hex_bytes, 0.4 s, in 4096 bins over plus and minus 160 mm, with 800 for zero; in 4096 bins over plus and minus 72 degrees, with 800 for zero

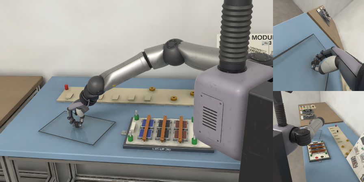R -260 668 1073, -3 100 1, -90 -3 43, 11, tips 13 28 104, 20 51 105, 6 51 106, -9 35 47. Base. Camera 694, -2 45 89, 100 5 0

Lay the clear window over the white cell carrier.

7D87854F08007FC8A1FFF800800800800800800800800800800800800800800800
